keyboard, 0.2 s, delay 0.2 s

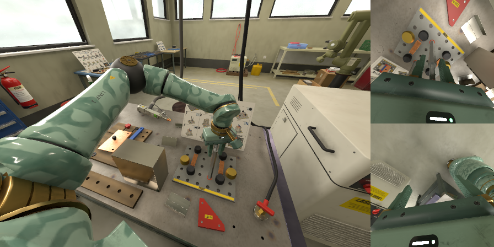R 505 356 -192, -1 100 -1, -85 -1 -53, 110. L 123 403 336, 0 100 0, -99 0 -14, 34. Base. Head 33 37. Camera 607, 0 60 80, 100 0 0

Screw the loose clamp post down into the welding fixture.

L> q23
